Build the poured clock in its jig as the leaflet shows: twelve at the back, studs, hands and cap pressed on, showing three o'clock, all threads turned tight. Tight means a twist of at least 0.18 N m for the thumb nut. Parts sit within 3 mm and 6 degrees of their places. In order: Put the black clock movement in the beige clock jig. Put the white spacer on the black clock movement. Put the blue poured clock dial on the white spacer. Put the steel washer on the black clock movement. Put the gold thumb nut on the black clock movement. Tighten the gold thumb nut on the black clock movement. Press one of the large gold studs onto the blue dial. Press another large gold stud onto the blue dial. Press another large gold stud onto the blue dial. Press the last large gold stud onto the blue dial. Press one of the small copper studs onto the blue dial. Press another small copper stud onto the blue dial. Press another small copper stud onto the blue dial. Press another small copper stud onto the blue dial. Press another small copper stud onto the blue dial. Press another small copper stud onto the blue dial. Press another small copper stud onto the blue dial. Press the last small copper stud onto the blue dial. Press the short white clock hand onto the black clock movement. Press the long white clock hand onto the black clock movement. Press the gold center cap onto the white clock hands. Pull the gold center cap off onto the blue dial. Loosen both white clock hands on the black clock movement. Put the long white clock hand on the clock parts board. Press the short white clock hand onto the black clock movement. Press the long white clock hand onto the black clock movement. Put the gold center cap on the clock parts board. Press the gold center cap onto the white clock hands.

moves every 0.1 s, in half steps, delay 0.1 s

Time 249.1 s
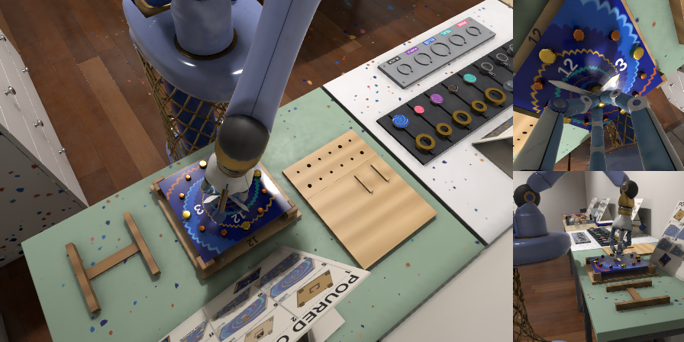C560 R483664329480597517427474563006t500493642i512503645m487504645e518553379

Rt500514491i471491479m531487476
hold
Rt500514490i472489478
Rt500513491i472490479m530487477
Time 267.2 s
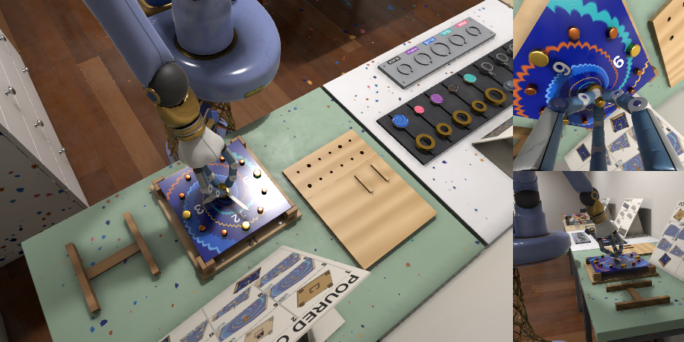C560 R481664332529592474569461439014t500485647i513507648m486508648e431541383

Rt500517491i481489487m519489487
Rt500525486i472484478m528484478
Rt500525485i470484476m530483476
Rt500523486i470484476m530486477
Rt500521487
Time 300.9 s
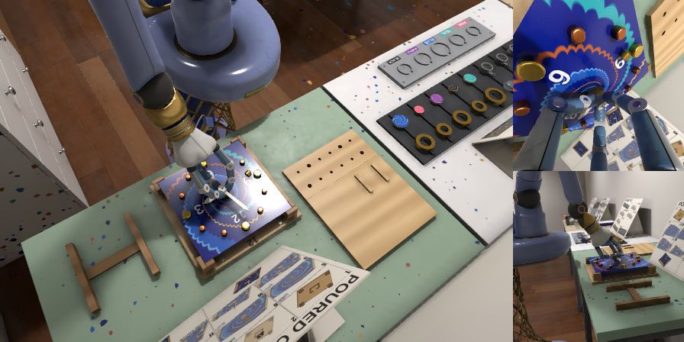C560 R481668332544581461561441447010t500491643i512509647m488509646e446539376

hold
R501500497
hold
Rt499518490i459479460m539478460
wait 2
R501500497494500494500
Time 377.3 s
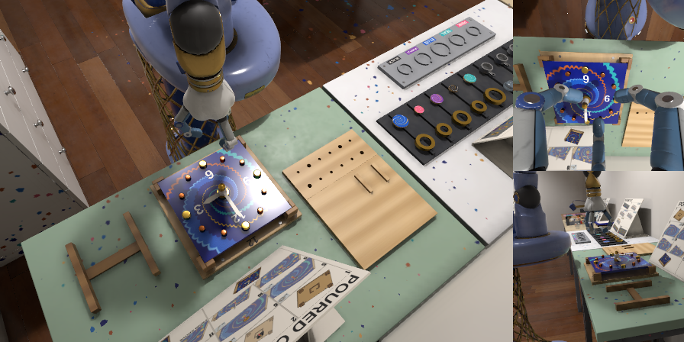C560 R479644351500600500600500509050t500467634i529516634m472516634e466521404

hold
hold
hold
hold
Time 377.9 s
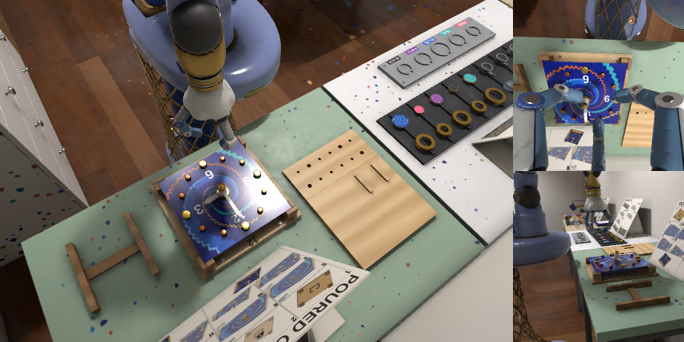C560 R479644351500600500600500509050t500467634i529516634m472516634e466521404

done
